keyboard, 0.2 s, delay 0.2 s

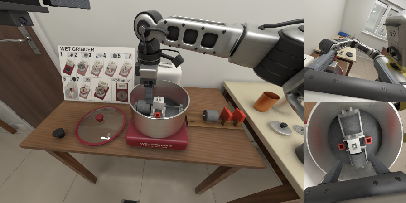R -7 257 332, 0 100 1, -8 1 -100, 74. L -141 -5 231, 99 7 -11, -10 -11 -99, 110. Base. Head 4 42. Camera 447, 0 67 74, 100 0 0

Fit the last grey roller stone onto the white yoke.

R> d51 r9 w4 z11
